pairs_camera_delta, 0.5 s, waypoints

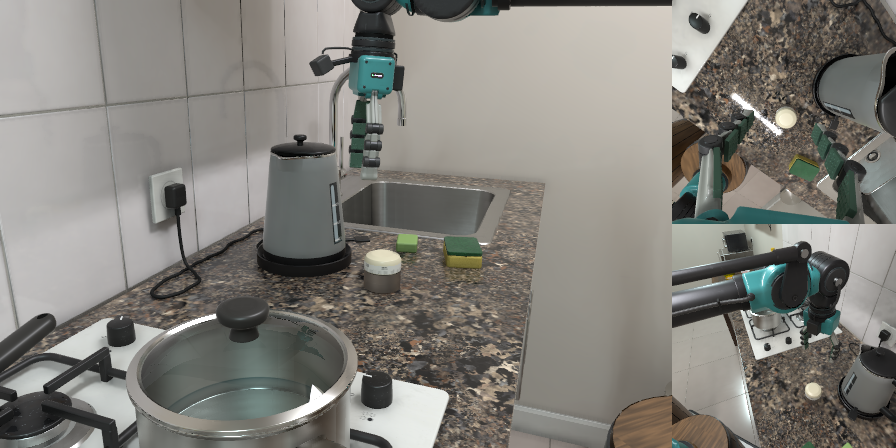R 41 -91 859, -8 96 28, -16 -29 95, 86. Camera 378, 1 -96 -29

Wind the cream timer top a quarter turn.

position x=+39 y=+80 z=+49 rotation rx=+1.2 ry=-10.8 rz=-6.8
